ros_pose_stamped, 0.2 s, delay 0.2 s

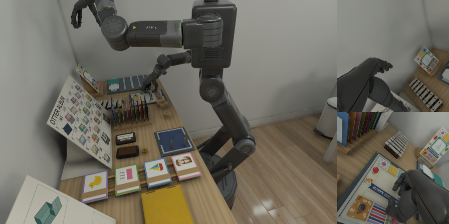R 334 -151 824, 0 0 -100, 96 28 0, 8, tips 17 31 107, 18 63 108, 6 44 74, -10 40 66, -21 39 60. L 562 -6 1267, 1 -5 -100, -100 6 -2, 96, tips 15 12 123, 21 -106 124, 4 -106 125, -13 -107 122, -28 -104 102. Base. Camera 56 984 1419, 12 -83 -54, -99 -12 -5
right_pose: {position: {x: 0.3338, y: -0.1507, z: 0.8235}, orientation: {x: 0.598, y: 0.801, z: 0.001, w: 0.001}}
right_gripper: {position: 0.0080}
right_thumb: {thumb_x: 0.0170, thumb_y: 0.0305, thumb_z: 0.1067}
right_index: {index_x: 0.0180, index_y: 0.0633, index_z: 0.1080}
right_middle: {middle_x: 0.0064, middle_y: 0.0438, middle_z: 0.0739}
right_ring: {ring_x: -0.0100, ring_y: 0.0401, ring_z: 0.0665}
right_little: {little_x: -0.0215, little_y: 0.0391, little_z: 0.0600}
left_pose: {position: {x: 0.5618, y: -0.0058, z: 1.2669}, orientation: {x: 0.686, y: -0.727, z: 0.023, w: 0.013}}
left_gripper: {position: 0.0960}
left_thumb: {thumb_x: 0.0151, thumb_y: 0.0120, thumb_z: 0.1231}
left_index: {index_x: 0.0211, index_y: -0.1057, index_z: 0.1242}
left_middle: {middle_x: 0.0040, middle_y: -0.1063, middle_z: 0.1253}
left_ring: {ring_x: -0.0125, ring_y: -0.1069, ring_z: 0.1216}
left_little: {little_x: -0.0281, little_y: -0.1044, little_z: 0.1022}
base: {forward: 0.0000, left: 0.0000, turn_left: 0.000}

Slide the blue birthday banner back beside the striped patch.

right_pose: {position: {x: 0.3326, y: -0.1472, z: 0.8128}, orientation: {x: 0.598, y: 0.801, z: 0.000, w: 0.001}}
right_gripper: {position: 0.0082}
right_thumb: {thumb_x: 0.0171, thumb_y: 0.0308, thumb_z: 0.1067}
right_index: {index_x: 0.0173, index_y: 0.0638, index_z: 0.1083}
right_middle: {middle_x: 0.0056, middle_y: 0.0438, middle_z: 0.0741}
right_ring: {ring_x: -0.0100, ring_y: 0.0402, ring_z: 0.0670}
right_little: {little_x: -0.0212, little_y: 0.0391, little_z: 0.0604}
left_pose: {position: {x: 0.5619, y: -0.0060, z: 1.2669}, orientation: {x: 0.686, y: -0.727, z: 0.024, w: 0.014}}
